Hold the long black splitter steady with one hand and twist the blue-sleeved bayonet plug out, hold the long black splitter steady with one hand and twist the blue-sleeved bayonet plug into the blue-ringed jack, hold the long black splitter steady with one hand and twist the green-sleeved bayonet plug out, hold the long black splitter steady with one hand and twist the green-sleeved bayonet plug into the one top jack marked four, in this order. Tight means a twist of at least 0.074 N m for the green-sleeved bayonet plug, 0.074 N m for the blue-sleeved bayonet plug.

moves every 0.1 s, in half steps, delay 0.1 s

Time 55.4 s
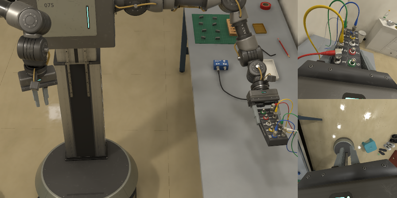C541 R417760551500600500406500465017e367681588 L616811582512538408401500487070e584737680

L470598498
L456598495
L446596493
L444592493e479580482
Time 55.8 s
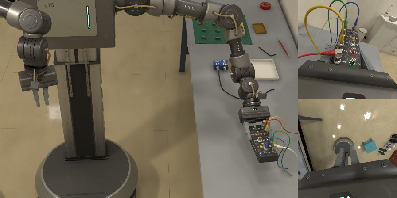C541 R417760551500600500406500465017e367681588 L608832581512538408401500486070e582756678

L444584493e477572481
L444572493e476564487
L454550497
L462528496
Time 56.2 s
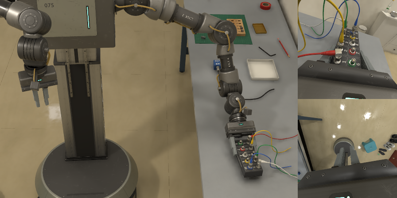C541 R418760551500600500406500465017e367681588 L597849579513538408401500486070e577769675

L478510498
L488504500
L496502501
hold
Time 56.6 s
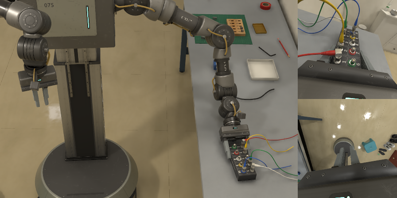C541 R417760551500600500406500465017e367681588 L594851579513538408401500486070e576772674

L500498500
hold
hold
L498500500500500500514
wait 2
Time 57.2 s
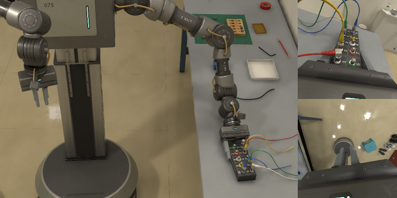C541 R417760551500600500406500465017e367681588 L594851578513539409401500486081e576771674

hold
L499498506
L499494516
L496488530
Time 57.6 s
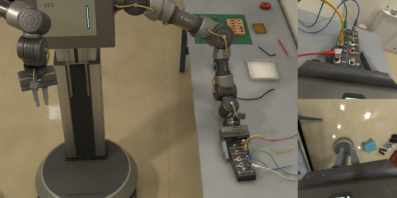C541 R417760551500600500406500465017e367681588 L594851579513538408401500486084e576771675

L493480545
L490476557
L492474562
L491470555
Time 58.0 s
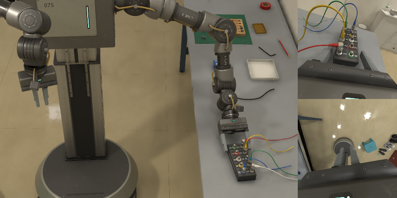C541 R417760551500600500406500465017e367681588 L592847590513538409401500486084e579763680

L490462549
L487454534
L484442519
L482432507
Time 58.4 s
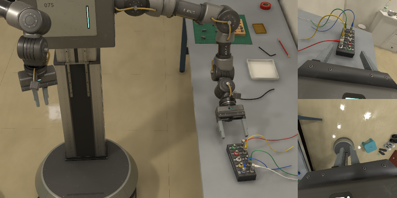C541 R417760551500600500406500465017e367681588 L590838599513538409401500486084e582751683

L484426499
L484428497
L482428496
L486442497
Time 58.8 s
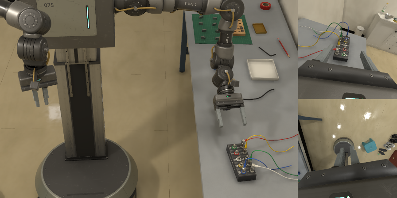C541 R417760551500600500406500465017e367681588 L587823599513538409401500486084e584736682

L490460498
L494476499
hold
hold
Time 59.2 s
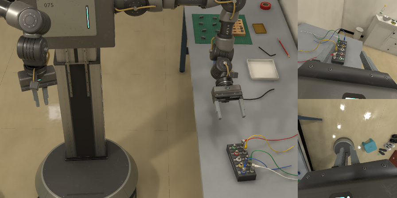C541 R417760551500600500406500465017e367681588 L585815598513538409401500486084e584731682

hold
hold
hold
hold
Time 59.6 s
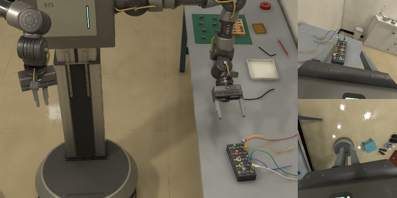C541 R417760551500600500406500465017e367681588 L585815598513538408401500486084e584731682

hold
hold
hold
hold
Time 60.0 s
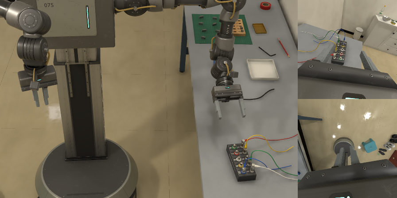C541 R417760551500600500406500465017e367681588 L585815598513538408401500486084e584731682

hold
hold
hold
hold
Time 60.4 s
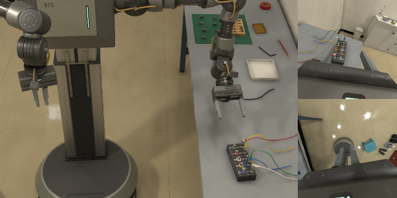C541 R417760551500600500406500465017e367681588 L585815598513538408401500486084e584731682

done
